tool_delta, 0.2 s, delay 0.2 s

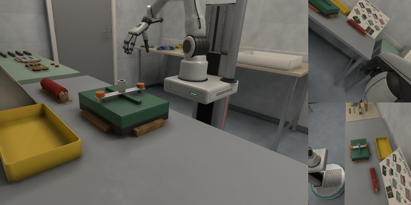R -100 182 1486, 0 100 0, -73 0 -68, 136, tips 21 -16 175, 30 148 177, 6 149 178, -18 150 173, -40 147 146. Camera 1145, 1 35 93, 100 -4 0

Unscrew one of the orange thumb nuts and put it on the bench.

R500500544500500500500t500500500i500500500r500500500
